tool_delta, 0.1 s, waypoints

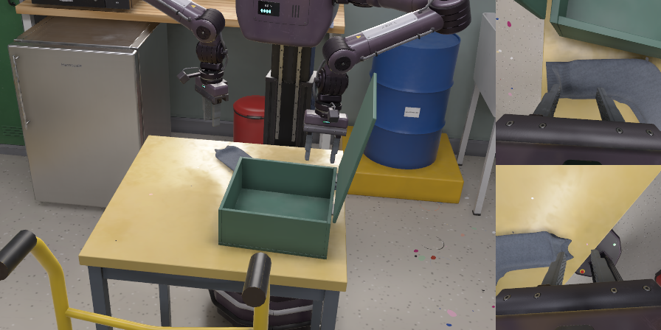R -86 768 1600, 0 100 0, -55 0 83, 39. L 213 783 1414, -7 99 -12, -100 -7 7, 56. Base. Camera 862, 1 50 87, 100 -3 0

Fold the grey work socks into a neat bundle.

R538563483500500500500 L507570497507486516500 B500500500
